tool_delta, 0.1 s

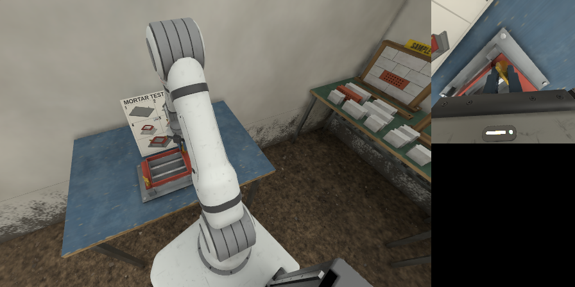R -158 676 549, 0 100 -1, 97 -1 -25, 15. Base. Head -40 50. Camera 772, 0 76 65, 100 0 0

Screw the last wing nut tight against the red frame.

R500499500500500502485 B500500500 E501500
